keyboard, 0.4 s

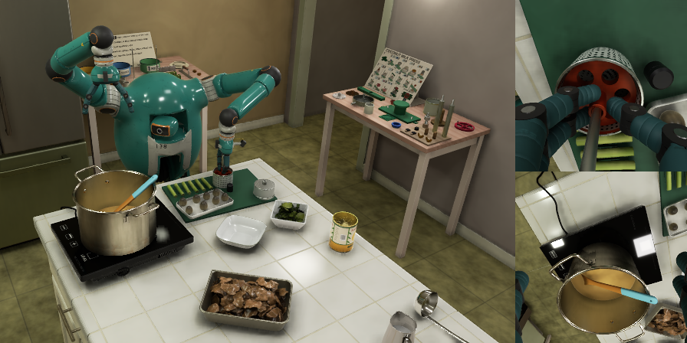R -461 692 1582, 3 99 -11, 96 1 28, 126, tips 0 -75 146, 12 74 147, -12 74 147. L -83 1033 1810, -6 100 4, 27 6 -96, 6, tips 0 13 145, 12 -8 146, -12 -12 147. Base. Camera 1115, 3 50 87, 100 -6 0

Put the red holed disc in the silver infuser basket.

L> z17 thumb 0 7 0 index 0 -10 0 middle 0 -8 -1
